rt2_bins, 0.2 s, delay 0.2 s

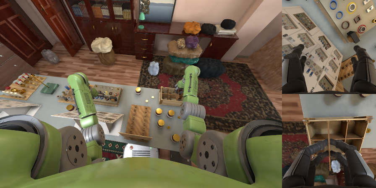R 580 -333 152, 3 3 -100, 10 99 4, 0, tips 18 -6 145, 18 7 146, -18 7 145, -18 -5 145. L 427 352 220, 0 0 -100, 67 -74 0, 126, tips 18 74 147, 18 -74 147, -18 -74 147, -18 74 147. Base. Camera 99 2 872, 52 1 -85, 2 -100 0

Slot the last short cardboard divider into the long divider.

0 128 128 128 128 128 128 255 128 128 128 128 128 128 128 128 128 128 128 128 128 128 128 128 128 128 0 128 128 128 128 128 128 128 128 128 128 128 128 128 128 128
